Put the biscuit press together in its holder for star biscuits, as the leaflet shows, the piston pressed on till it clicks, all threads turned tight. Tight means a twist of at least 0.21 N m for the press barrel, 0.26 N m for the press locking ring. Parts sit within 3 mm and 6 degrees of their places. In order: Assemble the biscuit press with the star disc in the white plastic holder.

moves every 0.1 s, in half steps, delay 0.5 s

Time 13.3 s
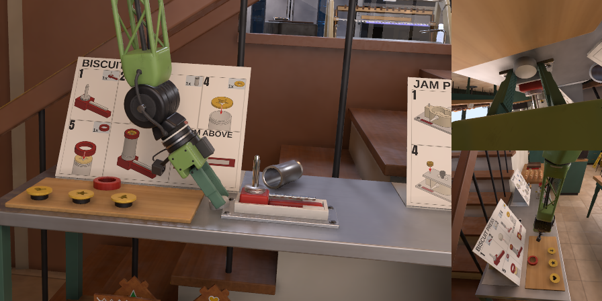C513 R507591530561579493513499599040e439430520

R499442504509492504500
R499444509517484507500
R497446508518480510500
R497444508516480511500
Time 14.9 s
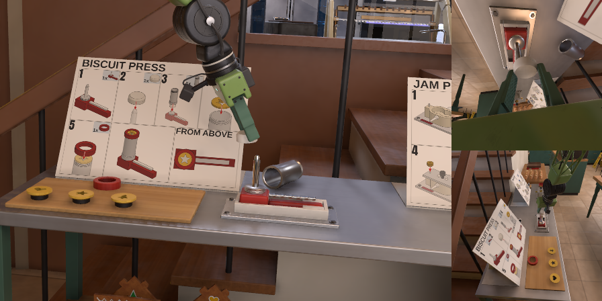C513 R521557529540590515473496596039e434407497

R500506500
R500512500
R502514501
R502512501
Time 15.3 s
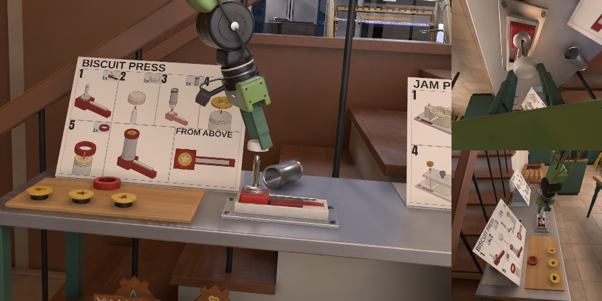C513 R523561529535593513466500594039e436410497

R500510500
R500512500
R501512498
R500512500
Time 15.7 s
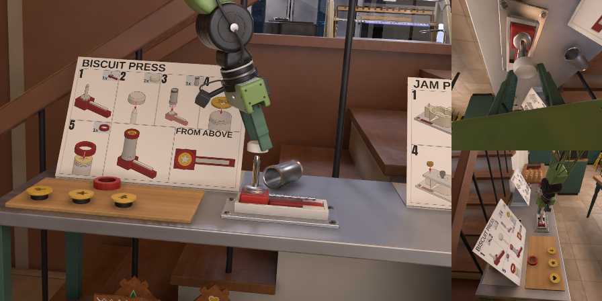C513 R523563529535593513467500594039e437411498

R500512500
R500512500498500499500
R500518500
R500520500
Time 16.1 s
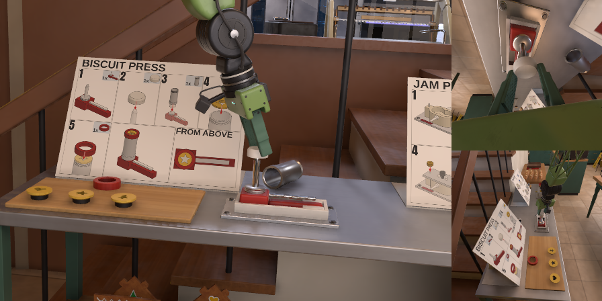C513 R523565529535593513467500594039e438413498

hold
hold
R500510500
R500502500
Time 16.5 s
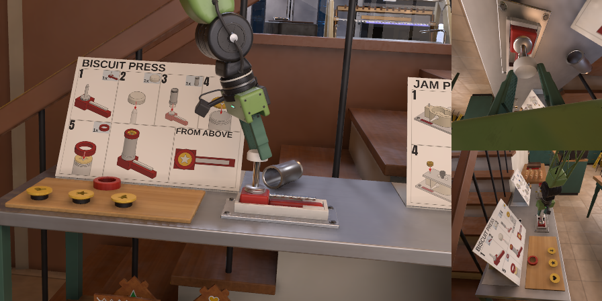C513 R523566529536593512467500594039e439413498

R500496500
R500494500
R500492500
hold
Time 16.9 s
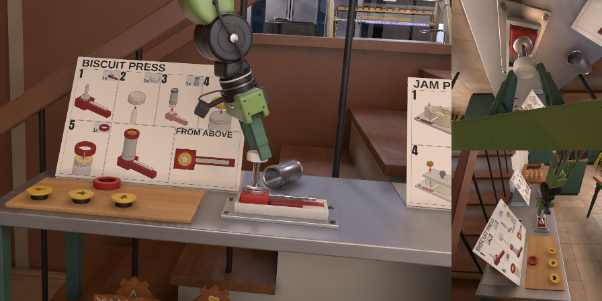C513 R523567529536592512467500594039e439413498

hold
hold
R500502500
R500506500500500500518
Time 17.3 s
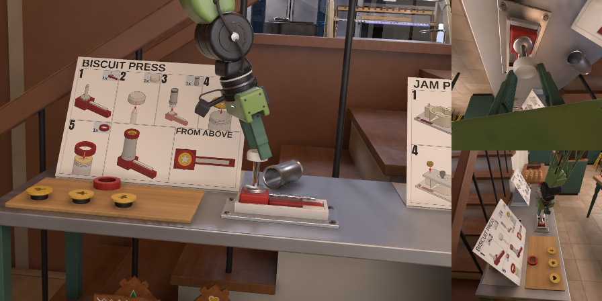C513 R523566529535593512467500594039e438413498

hold
hold
hold
R500498500
R500482500
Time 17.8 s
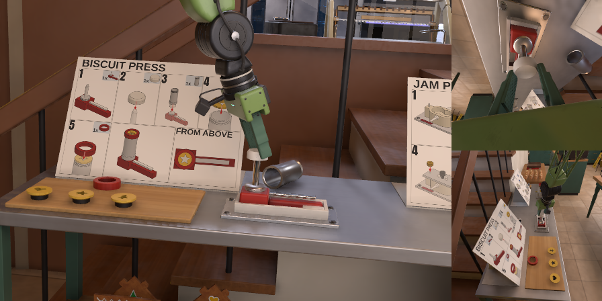C513 R523566529535593512467500594039e439413498

R502466504499498502508
R507470525494490508500
R514488551490480518500
R522514574487474523500
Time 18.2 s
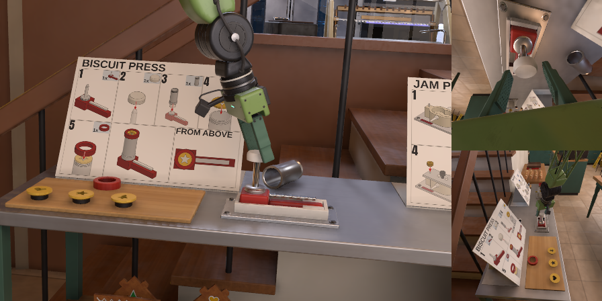C513 R523566529535593512467500594057e439413498

R527528584487472523500
R530538591490472522500
R530538591492472522500
R530536591494472520500
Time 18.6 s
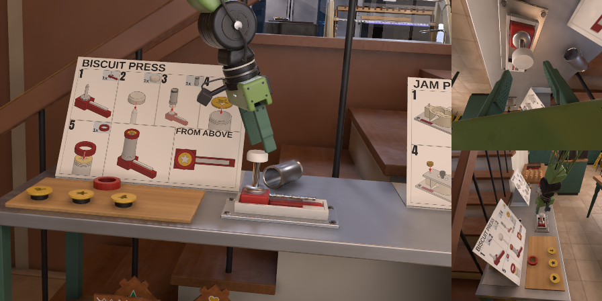C513 R524561532531594511462501592065e437413501

R531536592495472518500
R531536589496472517500
R528534582498474513500
R526530576500476510500
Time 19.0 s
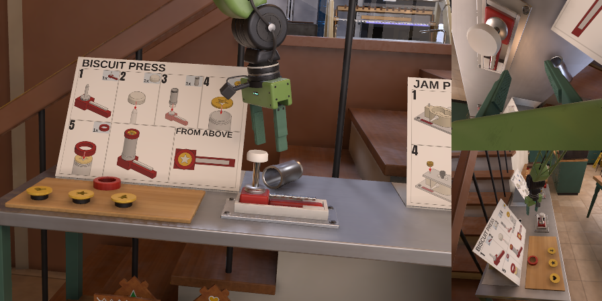C513 R530567551512599507443501582065e443431512

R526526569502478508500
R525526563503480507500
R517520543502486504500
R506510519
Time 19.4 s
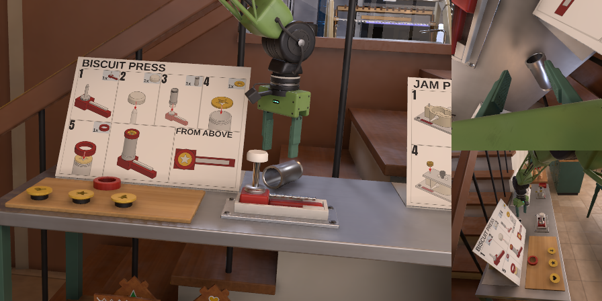C513 R536574570497600504427495569065e449457524

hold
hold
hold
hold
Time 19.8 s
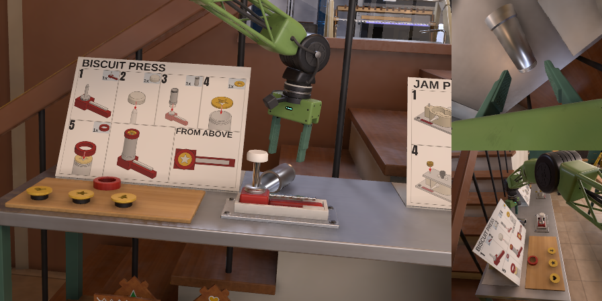C513 R541580584490599503418490556065e451481530

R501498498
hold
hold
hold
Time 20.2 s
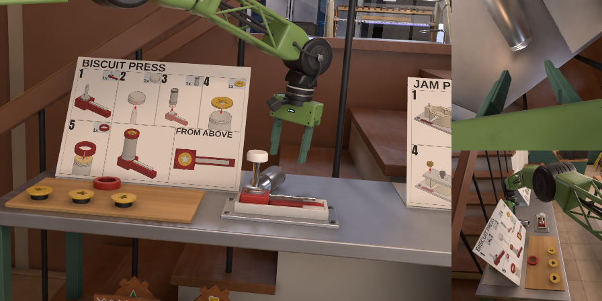C513 R542580586490599503417490555065e451482531

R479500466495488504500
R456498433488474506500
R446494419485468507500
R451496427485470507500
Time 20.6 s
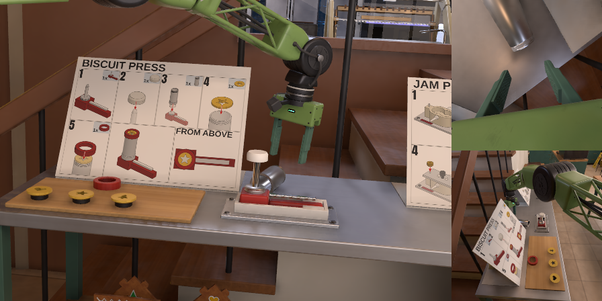C513 R542580585490599503417490555065e451482530

R468500454491482506500
hold
R498502499499498502500
hold
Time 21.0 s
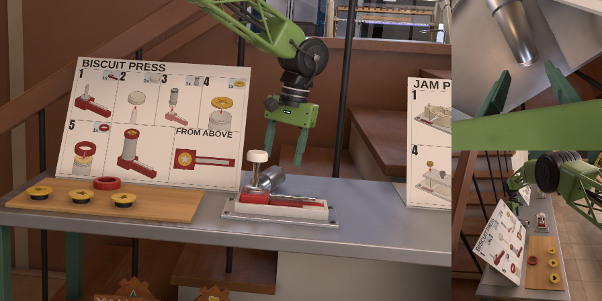C513 R535580574487599495410490543065e450469528

R498498499
hold
R500502500
R502516501
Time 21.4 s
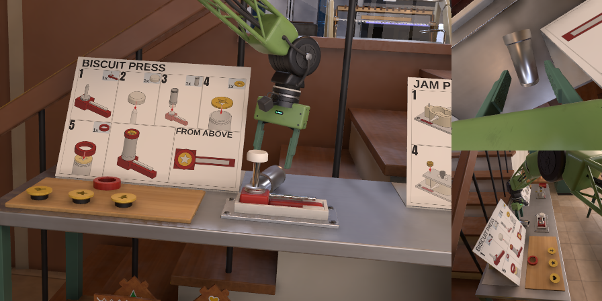C513 R531580568485598490407489536065e450464527

R502532501
R501542503
R499540502
R500532500
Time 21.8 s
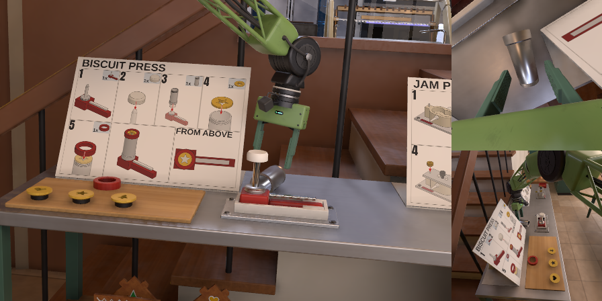C513 R531580568485598490407489535065e450464527

R500526500
R500520500
R500514500500500500471
hold
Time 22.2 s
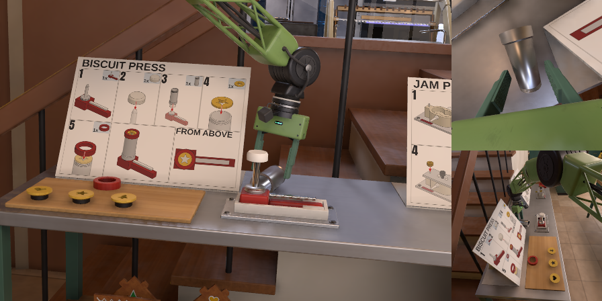C513 R531587568485598490407489536065e451470527

hold
R500500500
hold
hold
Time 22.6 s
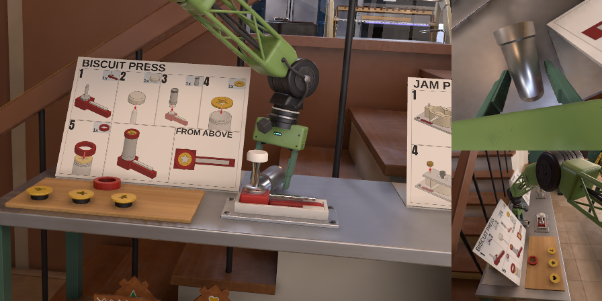C513 R531592568485598490407489536063e451473528

R500496500
R500476500
R501450503503498499500
R497426508523492509500
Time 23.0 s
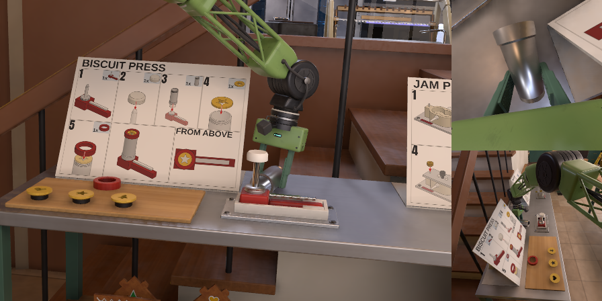C513 R531592568485598490407489536048e451473528

R494414513544484518500
R496408509557480520500
R492410509561480517500
R489418495561482513500
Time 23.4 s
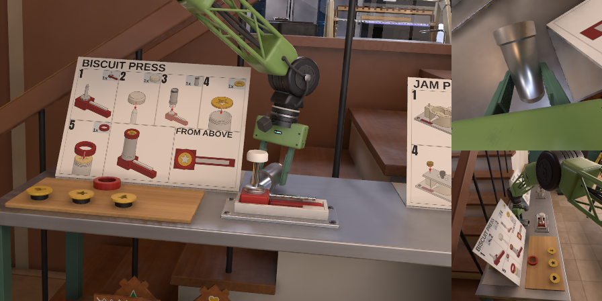C513 R531587569485598491407489535048e451469527

R486426481564486510500
R482434463566492506500
R480442448565496504500
R480448433566504499500
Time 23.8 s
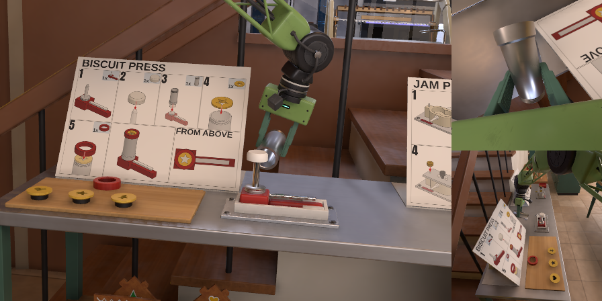C513 R529568571472593523406468514048e453456515

R482450427564510495500
R483452423561518489500
R484452421557524484500
R488452419551532479500
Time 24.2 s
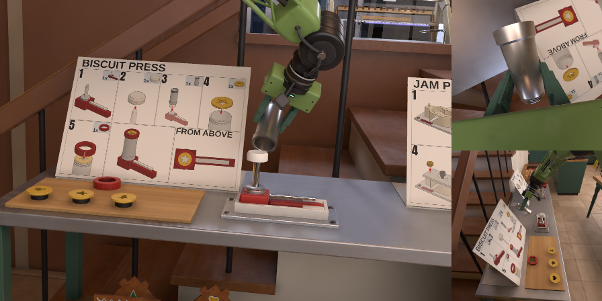C513 R525554564465572560407463491048e455445497

R492460419544538475500
R496488434535542471500
R503516453526540469500
R503522478514526480500
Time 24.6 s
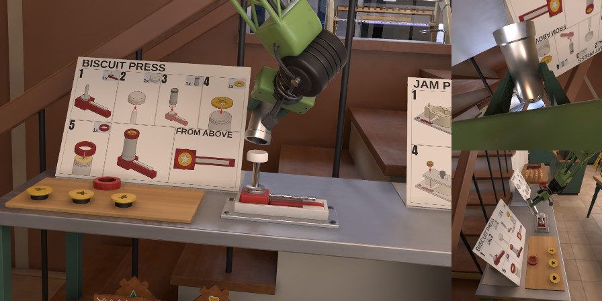C513 R522544548479540589404476488048e456435477

R502510494
hold
hold
hold
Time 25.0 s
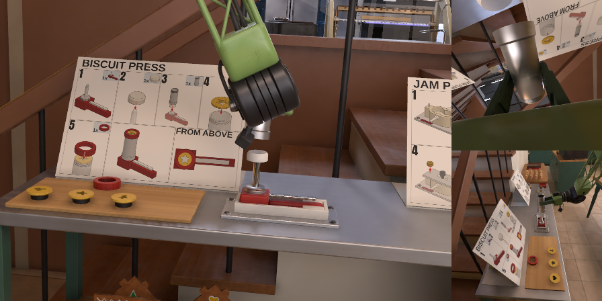C513 R521540534513515598401497514048e456431466

hold
hold
R499498502503500499500
hold
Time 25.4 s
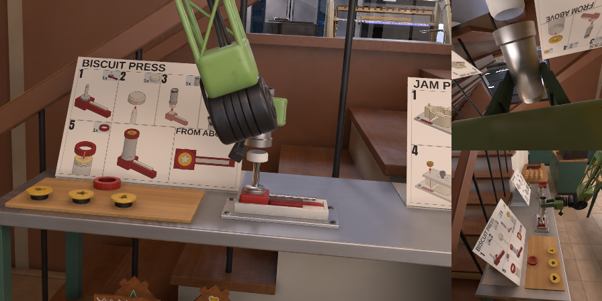C513 R521542533518513598402500518048e456431466

R499500502500500500500
hold
hold
R501508498
R499516497
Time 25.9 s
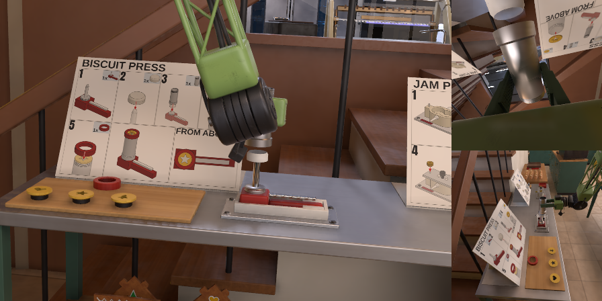C513 R521541534518512598402500518048e456432466

R501520498
R500518500
R500520500
R500526500
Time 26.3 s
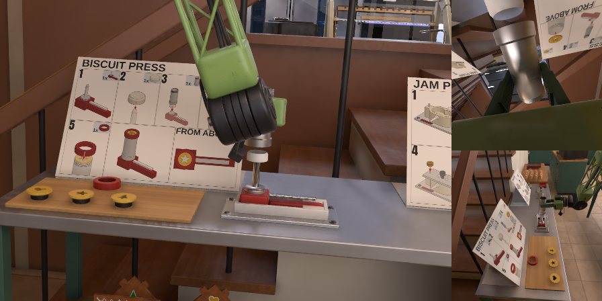C513 R521542534518512598402500518048e457432466

R500534500
R500538500
R500540500
R500542500
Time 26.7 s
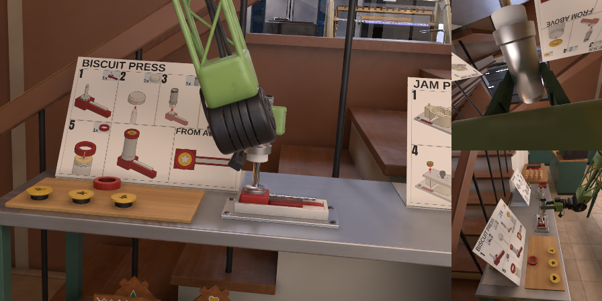C513 R521546533518512598402500518048e458436466

R500540500
R498534499
R500524500
R500516500
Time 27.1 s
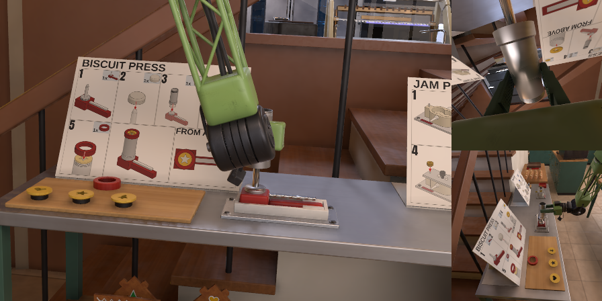C513 R521554533518512598402500518048e461442466

R500512500
R500508500
R500504500
hold
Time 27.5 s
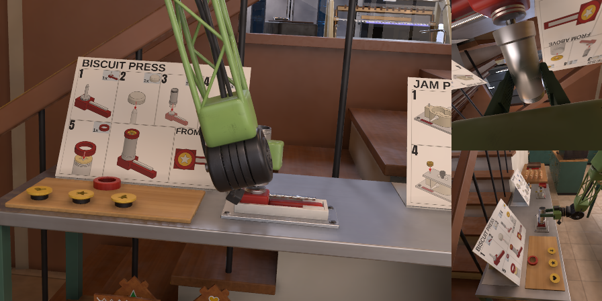C513 R521562533518512598402500518048e463448466

hold
R500500500
R500500500500500500530
hold
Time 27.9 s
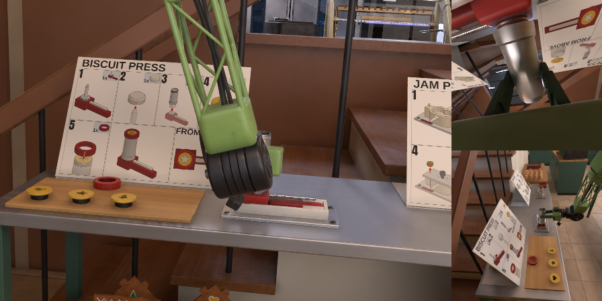C513 R521563533518512598402500518048e464450466

hold
hold
hold
hold
R499498502497496501500
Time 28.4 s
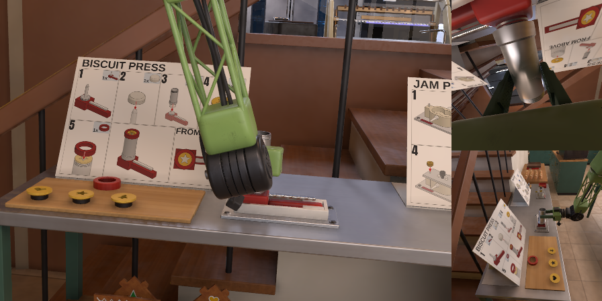C513 R521563533518512598402500518061e464450466

R493488503482480502500
R488476504466462501500
R486470500453456497500
R488476499446456494500
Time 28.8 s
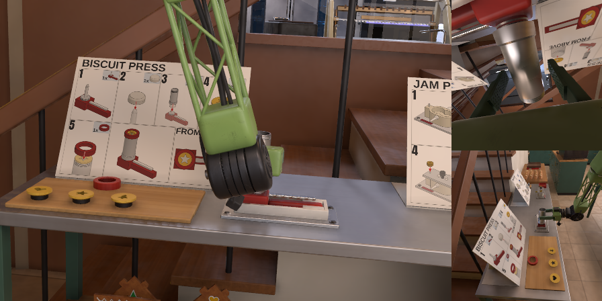C513 R521563533518512598402500518078e464450466

R491476496442460492500
R494476491440466488500
R498482489440468481500
R501492491445464474500
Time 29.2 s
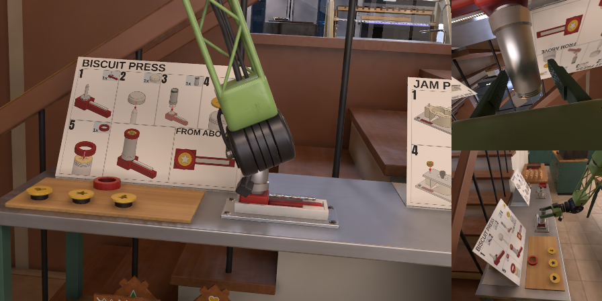C513 R519560534496533594400502495078e460441467

R503504492451458469500
R504510491461452466500
R501514491466446465500
R504518491468444466500
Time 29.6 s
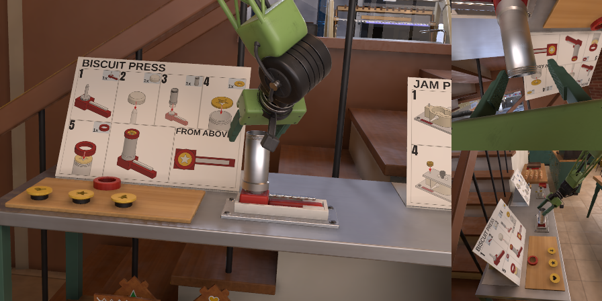C513 R518555532479570569405503468078e453427475

R505518493469442467500
R505520493470440470500
R505520493470438472500
R505520493471438475500
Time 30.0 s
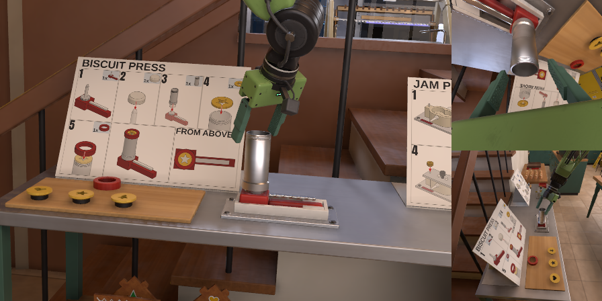C513 R518557530481591537424510436078e448421485

R503512495479454481500
R501506498490478490500
hold
R500502500
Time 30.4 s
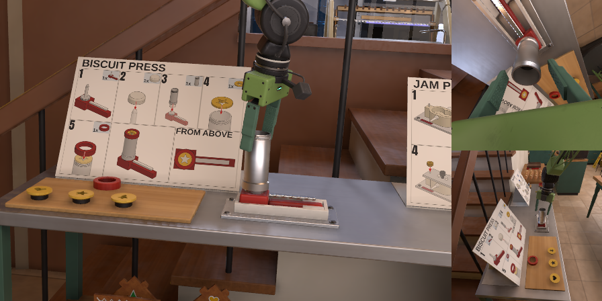C513 R520560529493599511462507408078e444419495

R500500500500500500482
hold
R500500500500500500460
R500500500500500500465
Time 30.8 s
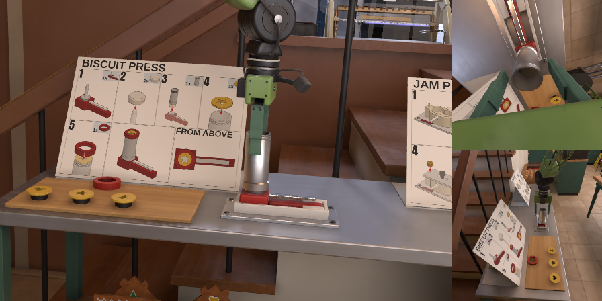C513 R520562528500600500483500402078e442419499

R500500500500498500500
R500502500500518500500
R500502500500552500500
R500502500500574500500
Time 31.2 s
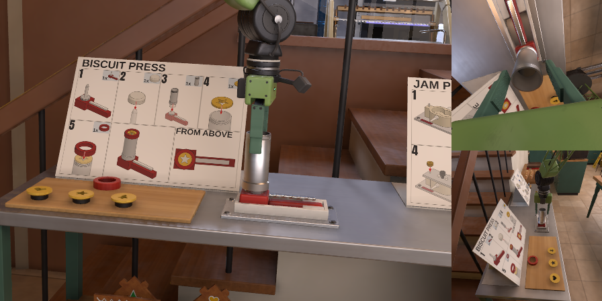C513 R520562528500600500483500402056e442419499

R500502500500580500500
R500502500499582502500
R500502500499582502500
R500502500500580500500
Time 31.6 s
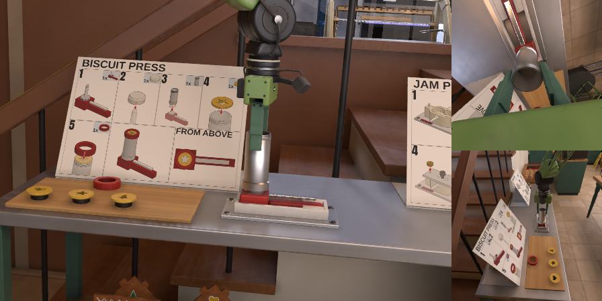C513 R520562528500600500466500406048e442419499

R498502499500580500500
R500502500500582500500
R499502502500582500500
R500502500500580500500
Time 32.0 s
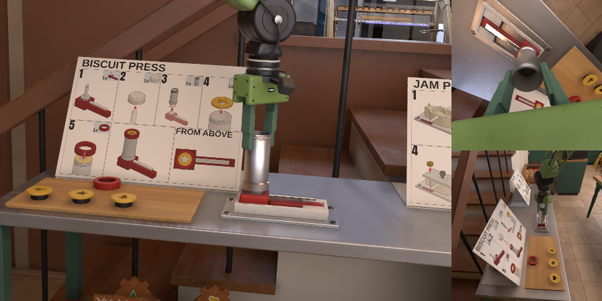C513 R520562528500600500418500442048e442419500

R500502500502580501500
R500502500502582501500
R499502502500582500500
R499502502500580500500
